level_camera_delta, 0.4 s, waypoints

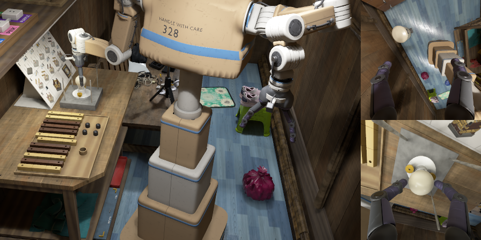R -430 989 1712, 1 100 -1, -27 1 96, 59, tips 0 -38 146, 0 37 147. L 302 646 893, 0 100 0, -92 0 40, 126, tips 0 75 146, 0 -74 147. Base. Camera 1113, 4 57 82, 100 -7 0

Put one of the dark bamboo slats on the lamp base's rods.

R500496500500500500502t500499500i500502500 L500500500 B500500500
